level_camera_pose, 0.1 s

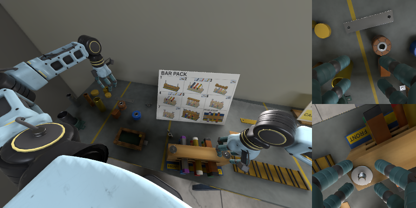R 289 454 119, -1 100 -1, -85 0 53, 28, tips 18 -22 131, 19 22 131, -19 22 131, -19 -23 131. L -278 396 474, 0 100 0, 88 0 -48, 38, tips 19 27 131, 19 -26 131, -19 -27 131, -19 27 132. Base. Head 29 50. Camera 576, 0 76 65, 100 0 0
R572613280499600499415500553028t500500500i500500500m500500500r500500500 L431599368500600500588500452038t500500500i500500500m500500500r500500500 B500500500 E500500

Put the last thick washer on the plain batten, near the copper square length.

R572614280499600499415500553035t500497500i500504500m500504500r500501500
